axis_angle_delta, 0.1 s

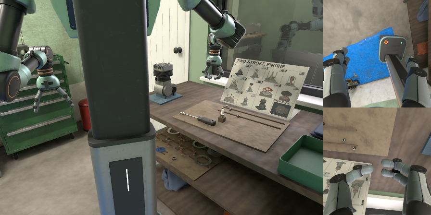R 430 -613 167, 0 0 -100, 76 65 0, 15, tips 0 -17 129, 12 16 131, -12 15 130. L 276 256 166, -1 0 -100, 0 -100 0, 126, tips 0 75 145, 12 -74 147, -12 -74 147. Base. Camera -727 12 540, 89 -23 -40, -26 -97 -2

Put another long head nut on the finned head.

right position: 0.1 0.1 0.0; rotation: 0.19 -0.89 -0.42 0.1; gripper: 1.6; thumb: 0.0 0.0 0.0; index: 0.0 0.1 0.1; middle: 0.0 0.0 0.0
left position: 0.0 0.0 0.0; rotation: -0.99 -0.14 0.01 0.1
base: 0.1 0.0 -0.2
